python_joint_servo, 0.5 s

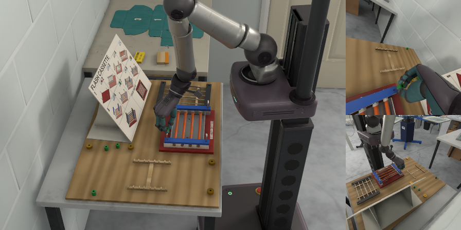R joints -2 56 -22 129 -57 -54 15, 397 -7 115, 0 4 -100, 82 57 2, 5, tips 14 38 124, 24 59 126, 6 57 125, -10 43 56, -22 41 51. Torso joints 800. Base. Camera 482 1424 1345, -6 -77 -63, -100 9 -1
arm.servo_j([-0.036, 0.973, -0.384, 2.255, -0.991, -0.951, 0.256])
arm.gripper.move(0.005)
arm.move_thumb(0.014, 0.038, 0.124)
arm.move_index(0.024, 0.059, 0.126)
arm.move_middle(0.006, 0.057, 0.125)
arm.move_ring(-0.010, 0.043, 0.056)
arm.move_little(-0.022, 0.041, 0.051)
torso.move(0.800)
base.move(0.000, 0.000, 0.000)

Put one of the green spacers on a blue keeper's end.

arm.servo_j([-0.029, 1.027, -0.371, 2.232, -0.958, -0.969, 0.226])
arm.gripper.move(0.000)
arm.move_thumb(0.018, 0.056, 0.117)
arm.move_index(0.021, 0.045, 0.120)
arm.move_middle(0.006, 0.049, 0.121)
arm.move_ring(-0.011, 0.043, 0.055)
arm.move_little(-0.021, 0.040, 0.052)
